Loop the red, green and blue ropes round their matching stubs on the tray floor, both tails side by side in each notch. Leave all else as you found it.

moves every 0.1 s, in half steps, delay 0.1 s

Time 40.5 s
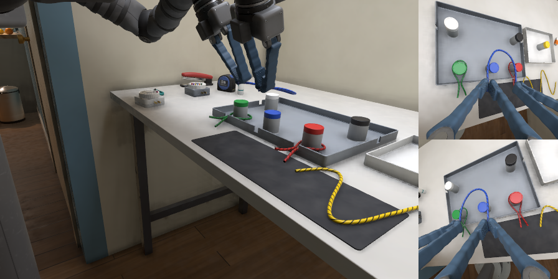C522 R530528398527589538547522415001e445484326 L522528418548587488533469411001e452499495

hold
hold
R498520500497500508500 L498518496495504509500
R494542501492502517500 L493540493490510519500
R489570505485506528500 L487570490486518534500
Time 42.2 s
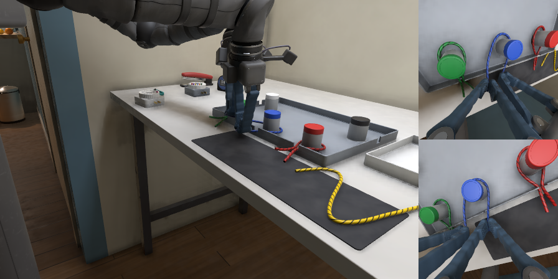C522 R521555404505598517531515406001e445482353 L516549416498591459523460411001e451504492

R515504474488440485500 L509500479498484500500
R517502476490436485500 L509500479500482502500
R517500478492434485500 L508500481502482502500
R520500479494434485500 L508500483504482501500
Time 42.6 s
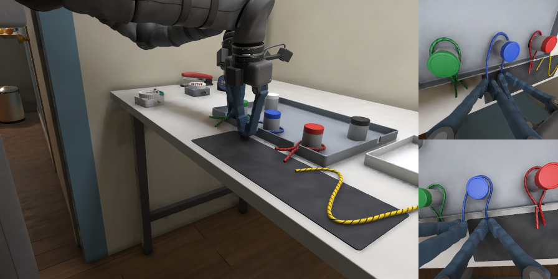C522 R523556400508599514560506420001e445482352 L517549412501591458531459414001e451505490

R520500479494434485500 L508500485504480501500
R520500483496442486500 L506498485504482501500
R516500486497450488500 L507498489504484501500
R513500490499464492500
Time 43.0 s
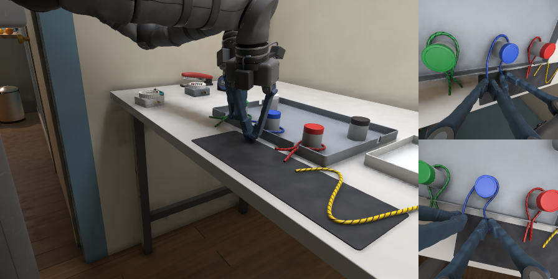C522 R526556397511598514583499445001e445483350 L518549410504592460539462416001e452504489

R507500495500478496500 L501500496502494502500
hold
hold
L500500500
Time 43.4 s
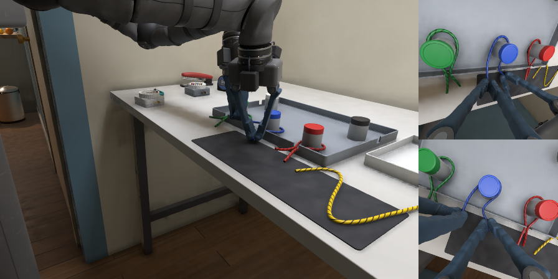C522 R527556396511598515590497456001e445482350 L519549409505592461543463417001e453504488

hold
hold
R500500500500500500512
hold
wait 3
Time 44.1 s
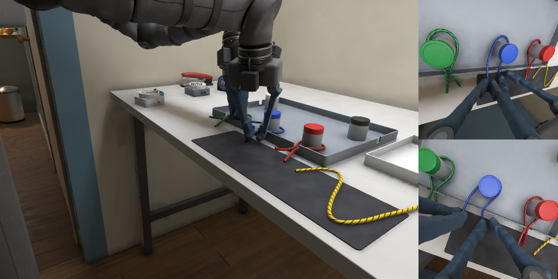C522 R527556396511598515590497456013e445482350 L519549409505592462543463417001e453504488

hold
R500494498 L502500500502498500500
R499482494504500503500 L502500498504498501500
R498470486507500505500 L505498491504490503500
R501460472511498507500e511490454 L510500481505480505500
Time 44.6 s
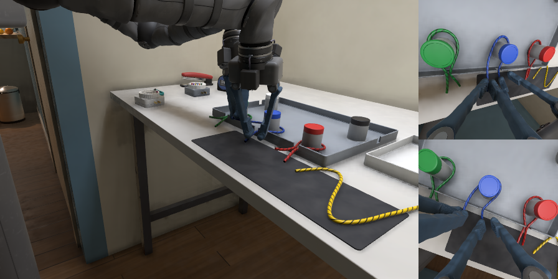C522 R527555396511598516590498456013e445482349 L519549409505593463544464417001e453504488

R505460455511494507500e511490442 L518500470505464505500
R513464440513490504500 L527500456504450503500
R520474431512486503500 L530500452502442504500
R527480426512482499500 L530500452500446504500e516506452
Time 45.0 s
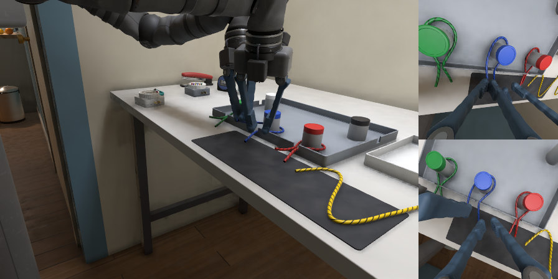C522 R528549389507597522591502459013e447481342 L522549404509594466560468426001e456503484

R526484434510482497500 L525508459499458506500
R521488445507486495500 L519518472495474509500
R513492462504490498500 L506526487495496509500
R507498479502494498500 L496526500493518509500
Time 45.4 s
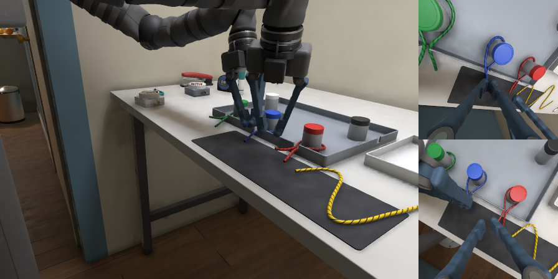C522 R531546379507596528594503467013e447479336 L525551398513594468575470441001e458504477

L486522514497540508500
R502500498 L481514523499556506500
L479510527502564502500
L481506528504570498500
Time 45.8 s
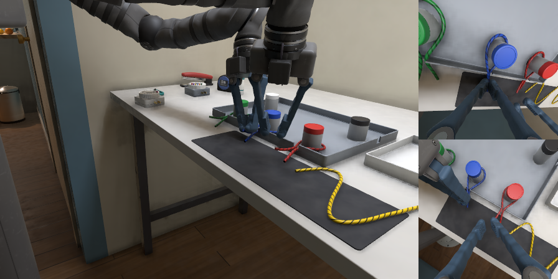C522 R532546377507596528595502469013e448479335 L523554400502594465563472428001e458504475

R500500500 L483506528505570493500
L484506530507572491500
L485508526506560487500
L490508519506542485500
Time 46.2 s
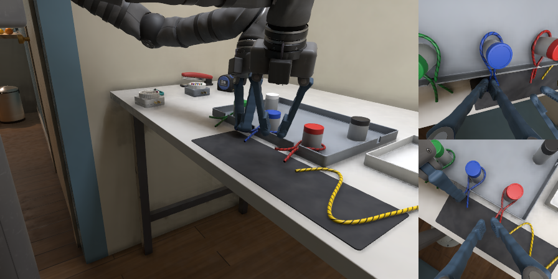C522 R532546377507596528595502469013e448479335 L521555405493595469531472409001e459502475

L497508508504516485500
L504506498504492487500
L507504493503480492500
L507502491501480494500
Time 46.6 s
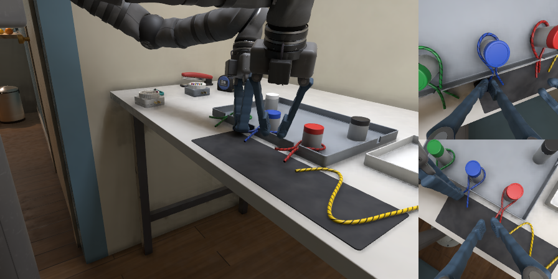C522 R532546377507596528595502469013e448479335 L520556406497596472520473406001e458503477

L505502495502486498500
hold
hold
hold
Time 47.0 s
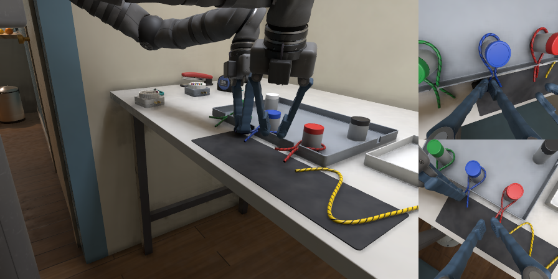C522 R532546377507596528595502469013e448479335 L521556405501596473527473407001e458504477

hold
L500500500500500500512
hold
hold
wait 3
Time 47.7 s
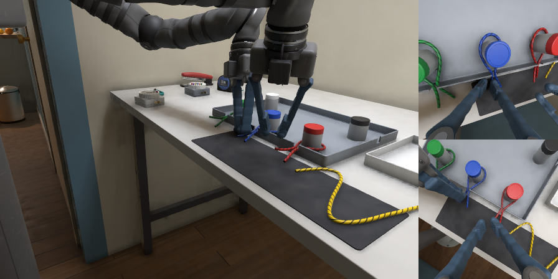C522 R532546377507596528595502469013e448479335 L521556405501596473527473408013e458504477

L500498500
L498490498
R500500500500500500537 L494478497500500500537
L486464498
R500498500 L476452501
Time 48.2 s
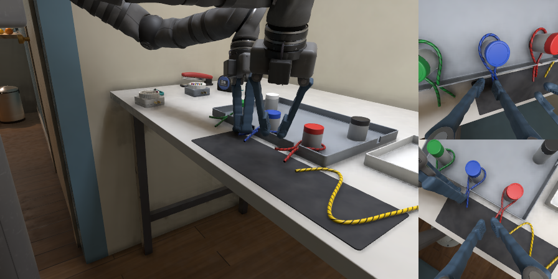C522 R532546377507596528595502469013e448479335 L521555405501596473527473408029e458503477

R498494498498502500500 L463444513502502498500e496486533
R495490495496504502500 L453442524504504498500
R493482489495506505500 L440442538506508497500
R492474485493506507500 L430444551510510497500
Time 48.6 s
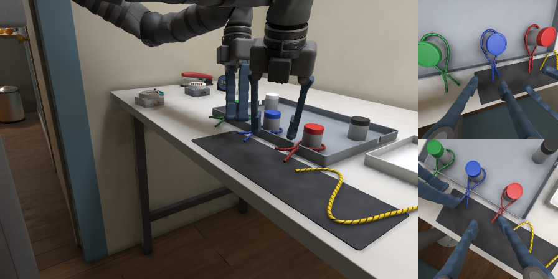C522 R532545377507596528595502468050e448479334 L516547406502596473526474407050e457501482

R490466481493508507500 L419446564511514495500
R487460479491510509500 L411448577513516494500
R485458476489512509500 L404454586515516492500
R485456474489512511500 L400458591515516492500e450458599
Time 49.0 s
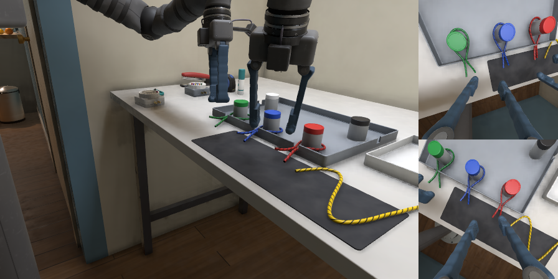C522 R530541374504597524593505464050e448477333 L505538415504597478520478405050e454496495

R483456476489512511500 L401462593515516492500e443458596
R485454476490512513500 L404466590515516492500
R485460480491512511500 L415472583513514492500
R488466481493510509500 L430478569511512495500
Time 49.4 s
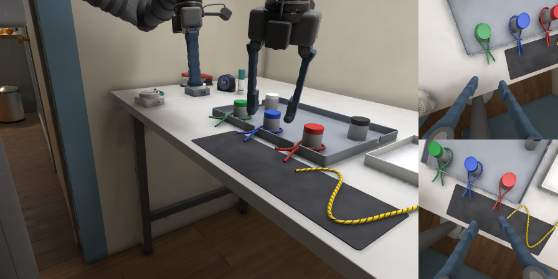C522 R528534371500598518590508458050e449473331 L490532430509598485511484402050e446490511

R490476487495506507500 L450486551510510497500
R495486491497504504500 L470492532
R498494496
hold
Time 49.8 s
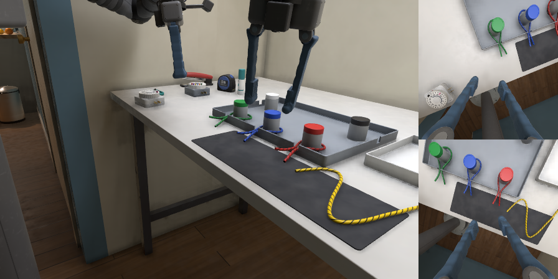C522 R526529368497599515588510453050e449470331 L481529439512599489504489401050e439484520

hold
hold
hold
hold
